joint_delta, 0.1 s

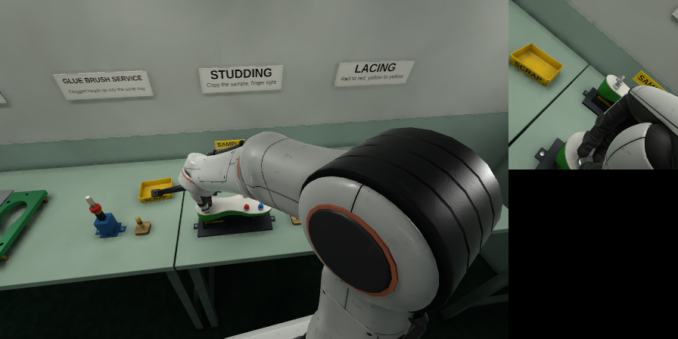R joints -25 2 126 -47 27 53, 554 185 148, -1 0 -100, 100 -3 -1, 2, tips 20 53 176, 34 77 178, 8 77 177, -14 60 79, -31 59 72. Torso joints 538. Base. Camera 22 138 761, 73 -17 -67, -22 -97 0

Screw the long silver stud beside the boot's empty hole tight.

R450528469380643695498t504510497i498494498m500498499r500500500l501500501 B500500500
